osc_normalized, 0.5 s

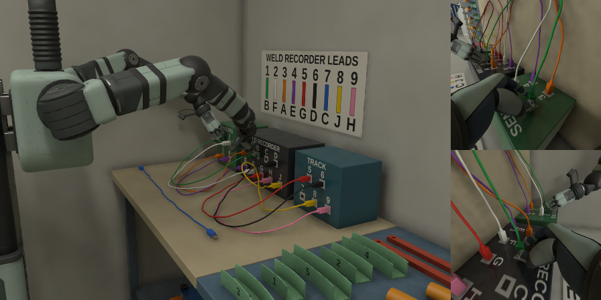R 666 68 110, 59 2 -81, -2 100 1, 1, tips 14 31 103, 14 50 105, 6 38 53, -8 36 47. L 666 341 111, 58 22 -79, 5 95 30, 0, tips 14 -32 103, 14 -51 105, 6 -38 53, -8 -36 47. Base. Camera -25 -1122 466, 43 87 -24, 90 -44 0

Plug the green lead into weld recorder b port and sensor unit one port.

[0.013, 0.011, -0.004, 0.000, 0.000, 0.000, 1.00, -0.005, -0.003, 0.008, 0.000, 0.000, 0.000, 0.000, 0.000, 0.000, 0.000, 0.000, 0.000, 0.010, -0.003, -0.006, 0.000, 0.000, 0.000, 1.00, 0.000, 0.000, 0.000, 0.000, 0.000, 0.000, 0.000, 0.000, 0.000, 0.000, 0.000, 0.000, 0.000, 0.000, 0.000]
